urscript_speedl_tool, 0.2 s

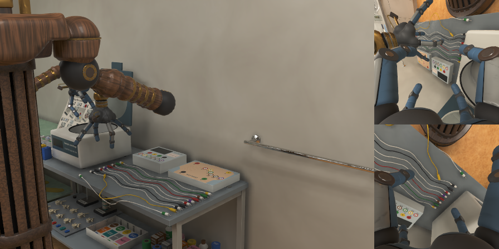R -423 561 1936, 0 100 0, -60 0 80, 139, tips 0 -84 179, 146 0 157, 0 75 179, -145 0 158. L -524 411 2117, 53 70 -48, -84 52 -18, 141, tips 0 84 179, 77 0 179, 0 -76 179, -77 0 179. Base. Camera 755, 0 24 97, 100 1 0

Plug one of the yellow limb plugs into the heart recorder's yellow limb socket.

speedl(in_tool([-0.006, 0.026, -0.008, 0.01, 0.02, -1.10]), a=5) # right
rq_move(96) # right
set_thumb([0.000, 0.028, 0.000]) # right
set_index([0.000, 0.000, 0.000]) # right
set_middle([0.000, -0.037, 0.000]) # right
set_ring([0.000, 0.000, 0.000]) # right
speedl(in_tool([0.000, 0.087, -0.089, -0.03, 0.01, 0.01]), a=5) # left
rq_move(95) # left
set_thumb([0.000, -0.029, 0.000]) # left
set_index([-0.039, 0.000, 0.000]) # left
set_middle([0.000, 0.039, 0.000]) # left
set_ring([0.039, 0.000, 0.000]) # left
set_base([0.000, 0.000, 0.00])
